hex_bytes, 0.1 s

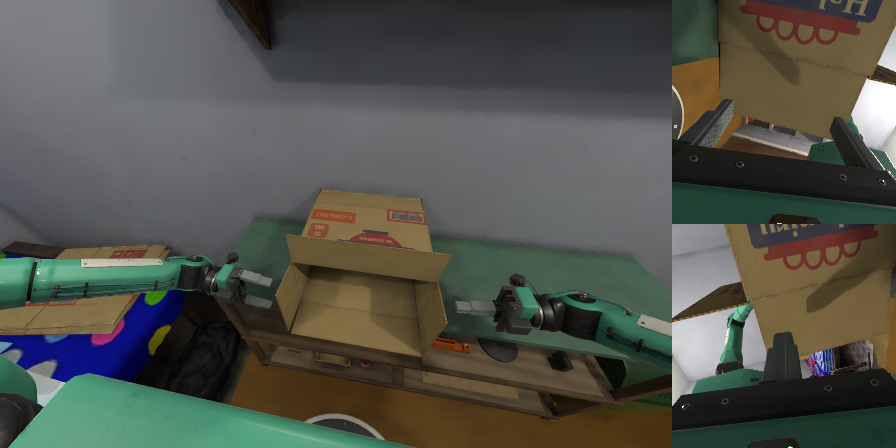R 282 477 244, -96 20 17, 20 98 -4, 0. L -182 536 312, 97 19 -18, 19 -98 -3, 110. Base. Camera 1450, 0 68 74, 100 0 0

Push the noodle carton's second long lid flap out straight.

8937217CC79B7FF7FCFFF89C8477DD8737FE801000800800800
